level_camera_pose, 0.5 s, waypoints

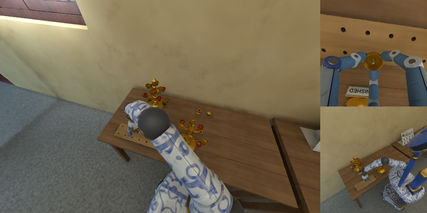R -162 745 385, 0 100 0, -76 0 65, 32, tips 0 -24 146, 21 12 146, -20 12 146. Base. Camera 828, 0 78 63, 100 0 0
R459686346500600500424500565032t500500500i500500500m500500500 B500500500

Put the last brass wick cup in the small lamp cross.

R495658331500600500421501562017t500509497i488493495m512494495
